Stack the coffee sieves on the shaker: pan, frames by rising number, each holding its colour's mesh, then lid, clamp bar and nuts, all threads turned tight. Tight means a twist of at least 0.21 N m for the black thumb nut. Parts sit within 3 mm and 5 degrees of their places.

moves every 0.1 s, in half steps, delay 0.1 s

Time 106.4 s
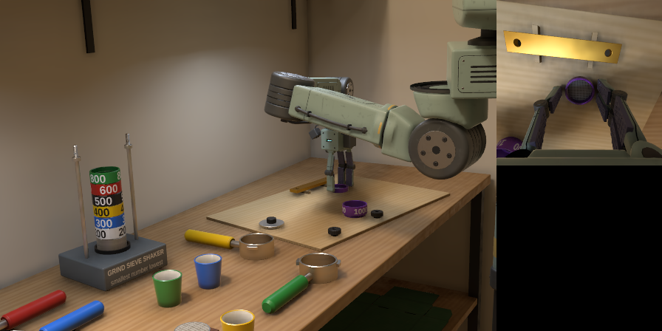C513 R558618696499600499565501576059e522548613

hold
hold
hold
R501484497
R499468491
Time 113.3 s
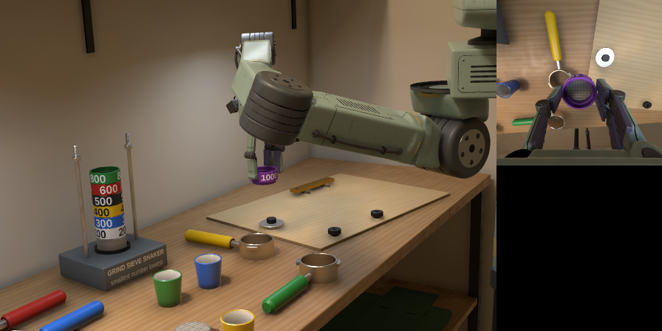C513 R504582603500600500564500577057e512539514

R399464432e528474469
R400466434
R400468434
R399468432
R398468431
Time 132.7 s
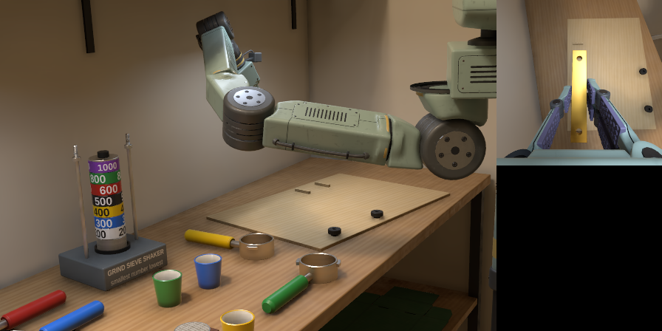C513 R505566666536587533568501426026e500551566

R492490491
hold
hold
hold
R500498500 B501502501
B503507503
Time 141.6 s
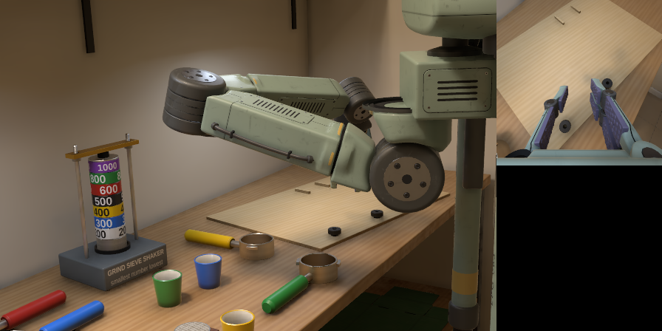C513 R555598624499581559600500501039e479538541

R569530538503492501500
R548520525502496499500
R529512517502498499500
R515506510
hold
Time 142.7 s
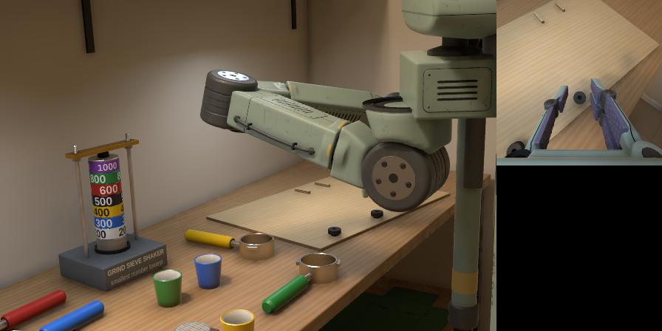C513 R572607633495580560600500508039e491542565

R500542500
R500534500
R500520500
R500510500
R500504500500500500480
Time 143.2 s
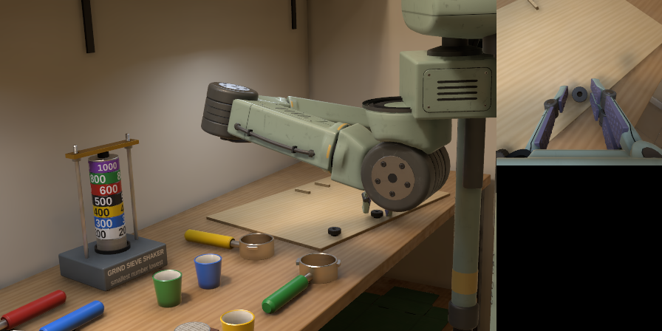C513 R572616633495580560600500508039e492547567

R500500500
hold
hold
hold
hold
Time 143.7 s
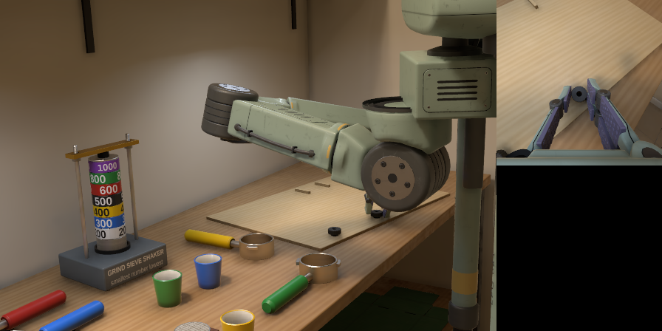C513 R572616633495580560600500508027e492547567

R497484499
R491466496500500500490
R468450486500498500500
R443444476500494500500e464460433
R417442466500490500500
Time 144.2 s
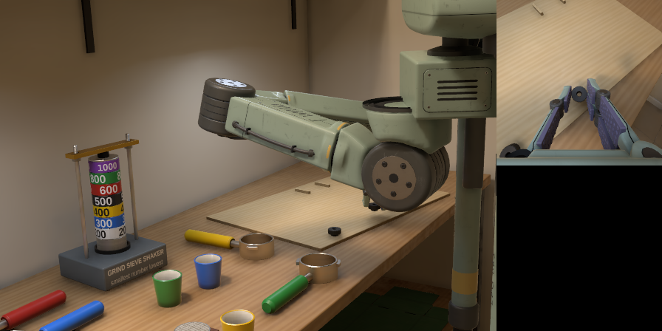C513 R569610632495580560600500509026e489544563

R401444459500488500500
R391448454500486500500
R391452451498484501500
R392452453498482501500
R393454454498482501500
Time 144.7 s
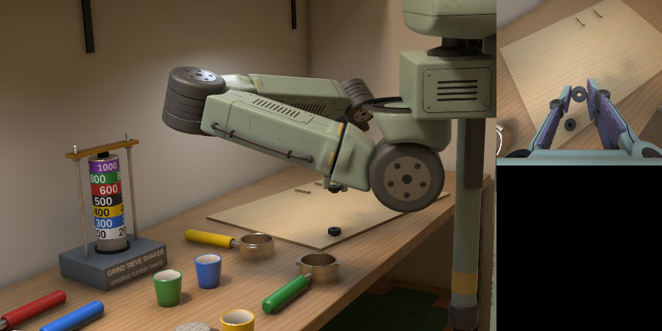C513 R543596621488580559598500520026e477536533

R394454452500480500500
R392454448501480502500
R391454447501478502500
R392456448498478501500
R392458448498478501500
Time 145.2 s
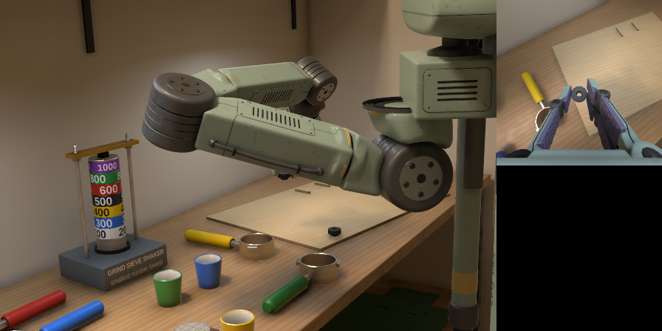C513 R515583607478579557593500536026e475537500

R390456445500478500500
R392456444500478500500
R393458443498478501500
R396460443498478501500
R392460441500478500500
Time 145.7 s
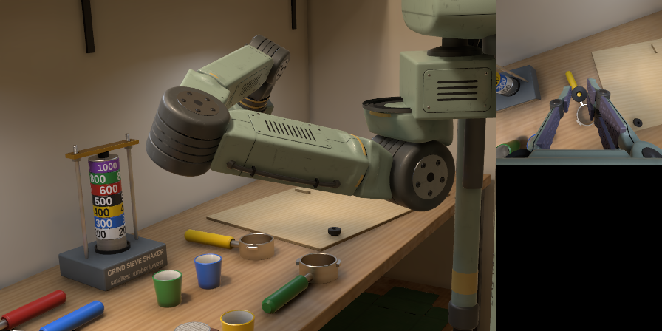C513 R487572593468580551584500554026e480539477

R393460438501480502500
R396462439501482502500
R395462437498482501500
R396464436498482501500
R400464439501484502500
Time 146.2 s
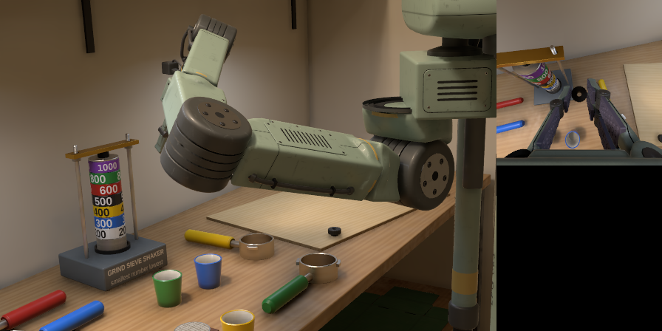C513 R459561576460580544574500568026e487541464

R400464439501486502500e510506482
R414470449498488501500e503504493
R422474456498490501500
R438480467
R449484473
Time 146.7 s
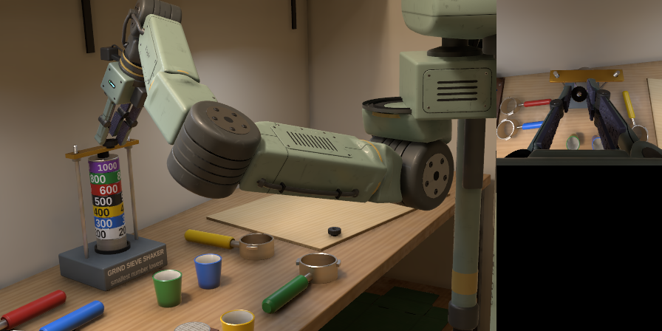C513 R435553562455580539566500576026e489542460

R463488480
R473490486
R486494492
hold
hold
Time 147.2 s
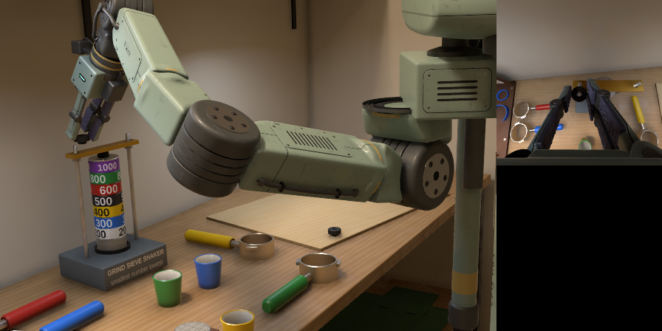C513 R426550556454580539565500576026e489542460

R494500506
R487500513
R483502518
R481502516
R486500511
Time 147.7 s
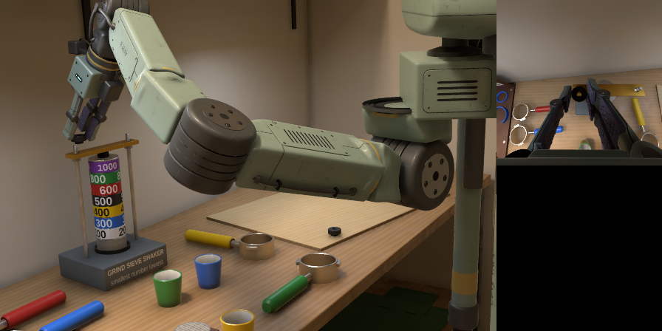C513 R423550559454580539565500576026e487541463

R491500508
R496504505
R498508504
R500512500
R500514500
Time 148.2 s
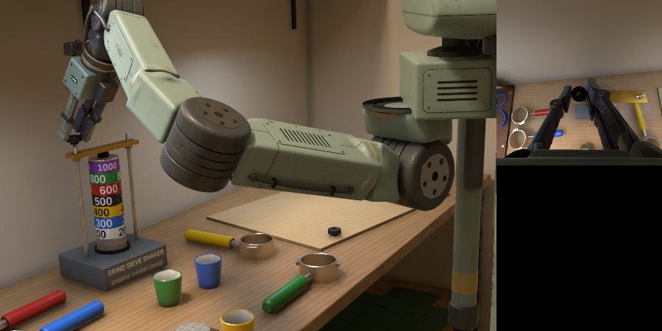C513 R421551561454580539565501576026e486541465

R500514500
R500512500
R500508500
hold
hold
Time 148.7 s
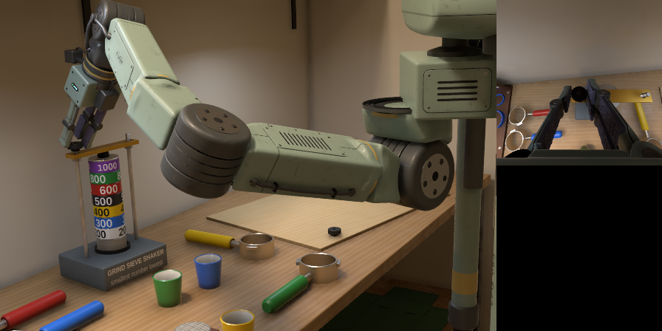C513 R421554561454580539565500576026e486543464

R499502498500528500500
R499500498500560500500
R497500499500586500500
R497500499500600500500
R497500499500608500500e455530573
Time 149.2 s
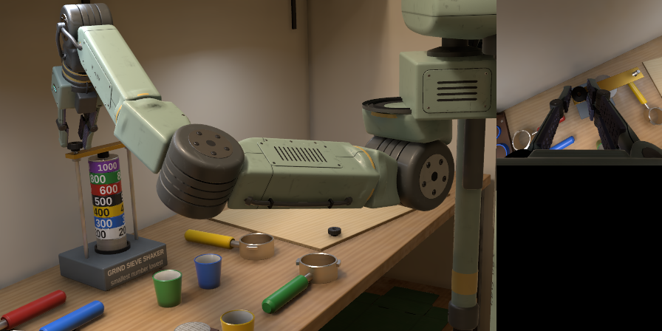C513 R421554560477580555592500539026e484550465

R497500499500610500500
R498502501501602502500
R499502503501584502511e477450598
R501502502501552502500e490450562
hold
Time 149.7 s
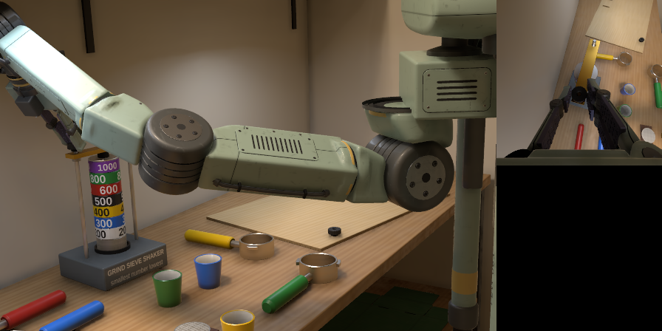C513 R420554560528580554589500454028e474548489

R499500498498482501500e514488461
R499500498497450502500
R501500497494418501500e536506392
R502500499494396501500
R503498501494386501500
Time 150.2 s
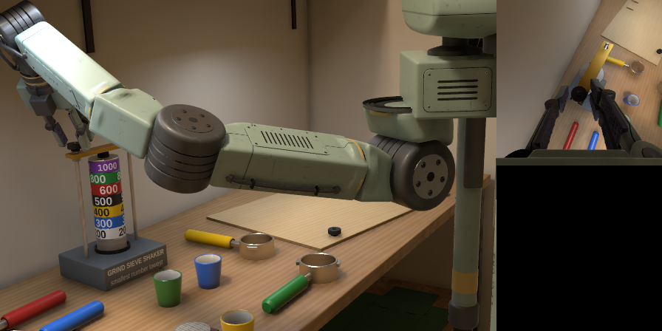C513 R420554560506582557599500489037e478545478

R505498501495384499500
R504500502496390498500
R501502502496392498500e538406510
R501502502497390495500e510430540
R499500503499388494500e468482568
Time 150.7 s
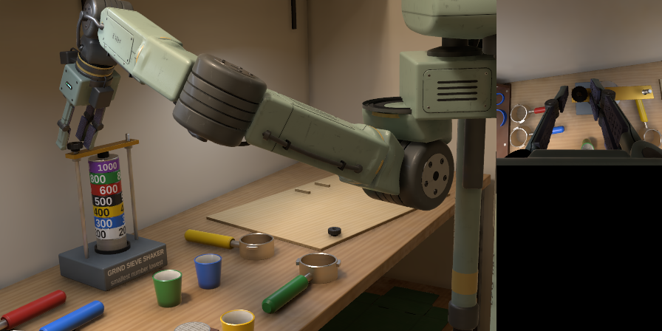C513 R421554561457585531560501580037e492528465

R497502502499386494500e441522592
R497504502499384494500e448510611
R499502503500386493500
R501498502501402495500
R500500500501426497480
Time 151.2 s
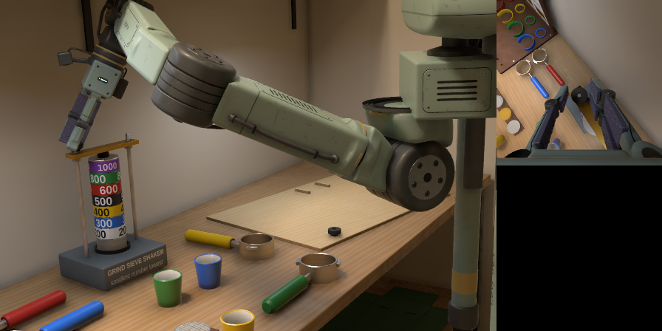C513 R420555561455588482463500593037e482525489

R499502498499462498500
R500500500500496500500
R502500499500534500500
R501502497500566500500
R499502498499594498500e507532412
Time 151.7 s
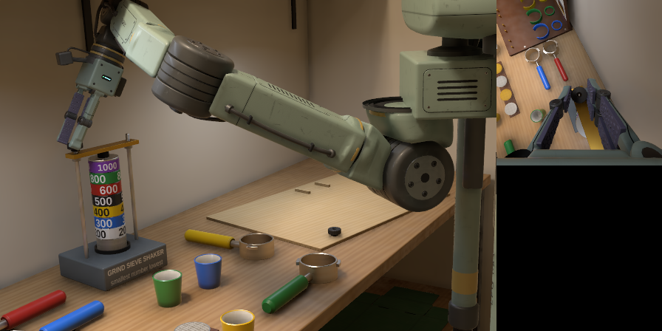C513 R420555562458588479456500590027e481523496

R499502498499612498500
R499502498500620500500
R499502498500622500500
R499502498500622500500
R499500498500622500500e483574487
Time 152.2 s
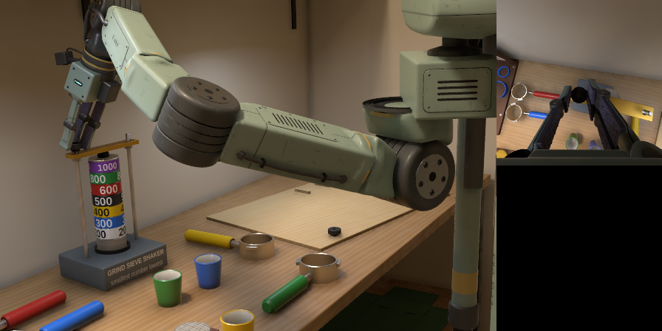C513 R420555561460588525554500584026e483535474

R499500498498620501500
R499500498500622500500
R499500498500622500500
R500502500501614502500
R500502500501598502500e483468580
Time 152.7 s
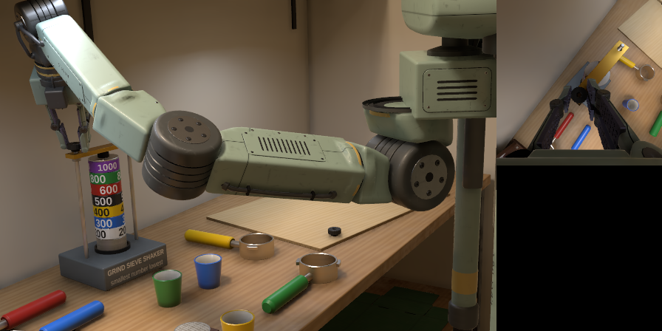C513 R420555561505588547600499491026e477548480

R500502500501572502510e495454561
R500500500501538502500
R500500500499502503500e506480494
R499500498499466503500e517484448
R499500498499436503500
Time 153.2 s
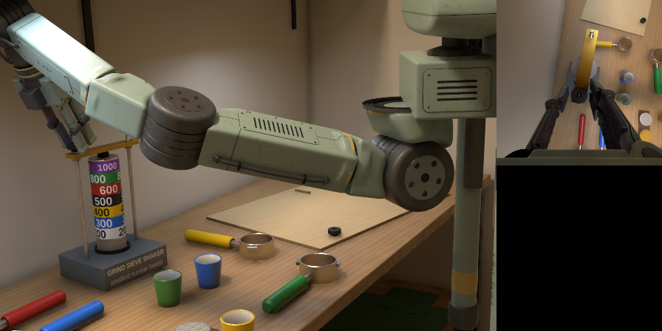C513 R420555561521588542589500454036e475540492

R502500499500412500500
R500500500502396499500e538490412
R500498500503388501500
R501496502501388502500
R503498501500386500500
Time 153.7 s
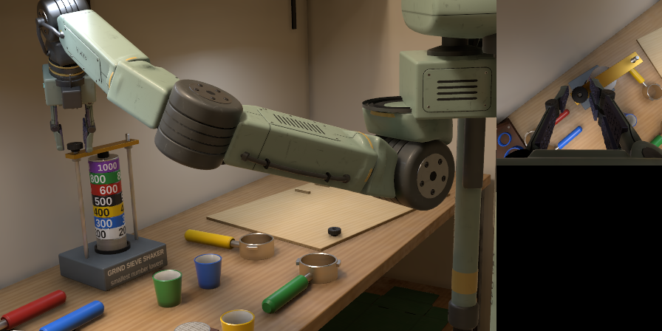C513 R420555561481588543592501539036e484536471

R503500501502386499500e536418513
R500500500502388499500e506454536
R500498500502390499500e468504559
R498500501500388500500e446532581
R498502501500384500500e455512599
